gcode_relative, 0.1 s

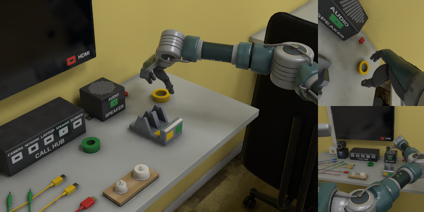R 708 -436 64, -13 -36 -93, 95 -31 -1, 78, tips 17 0 125, 21 94 125, 4 94 125, -15 128 113, -35 118 91. Base. Camera 123 648 773, 40 -74 -54, -88 -48 0

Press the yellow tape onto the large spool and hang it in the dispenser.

G91 G1 X2.5 Y-4.0 Z-8.1 A0.0 B0.0 C0.0 S78.3
